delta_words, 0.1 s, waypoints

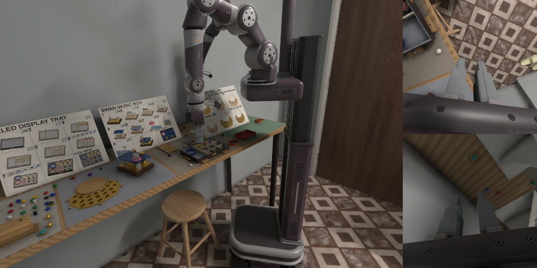R -49 260 1467, -12 99 6, 13 7 -99, 26. L -33 323 780, 1 100 0, 8 0 -100, 17. Base. Camera 497, -3 36 93, 100 7 0

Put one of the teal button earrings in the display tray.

R left 2 down 27 away 3 ccw 5 tipright 2 L left 1 down 1 near 1 cw 1 B501500501
